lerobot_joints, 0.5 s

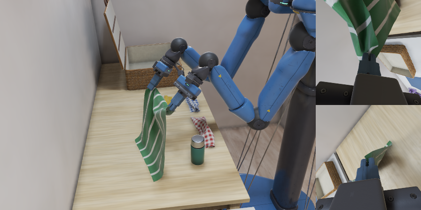R joints -16 22 116 0 -98 49, 612 -60 302, 62 18 -76, -37 -79 -49, 4. L joints -16 14 133 -24 -105 -129, 546 168 323, 68 20 -70, -60 70 -38, 3. Torso joints 716. Base. Camera 656 1140 926, -5 -86 -52, -99 9 -6
{"right_j1.pos": -16.4, "right_j2.pos": 22.2, "right_j3.pos": 116.3, "right_j4.pos": -0.3, "right_j5.pos": -98.1, "right_j6.pos": 48.9, "right_grip.pos": 4, "left_j1.pos": -16.4, "left_j2.pos": 13.6, "left_j3.pos": 132.9, "left_j4.pos": -23.5, "left_j5.pos": -104.9, "left_j6.pos": -129.4, "left_grip.pos": 3, "t1.pos": 716.0, "forward.pos": 0.0, "left.pos": 0.0, "turn_left.pos": 0.0}

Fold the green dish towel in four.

{"right_j1.pos": -5.5, "right_j2.pos": 21.7, "right_j3.pos": 126.0, "right_j4.pos": 11.6, "right_j5.pos": -98.2, "right_j6.pos": 37.7, "right_grip.pos": 6, "left_j1.pos": -33.1, "left_j2.pos": 17.4, "left_j3.pos": 134.8, "left_j4.pos": -43.6, "left_j5.pos": -106.2, "left_j6.pos": -126.7, "left_grip.pos": 0, "t1.pos": 716.0, "forward.pos": 0.0, "left.pos": -0.1, "turn_left.pos": 0.0}
